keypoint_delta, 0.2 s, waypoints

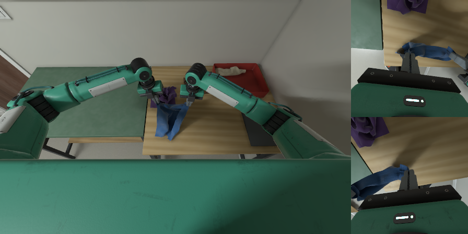R 74 614 436, -5 100 1, 99 5 -9, 3. L -98 585 433, 18 98 1, 98 -18 1, 3. Base. Head 0 60. Camera 815, 0 87 50, 100 0 0

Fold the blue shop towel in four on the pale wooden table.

R511467498495500500504500500 L511472498497502500488502500 B500500500 E500500
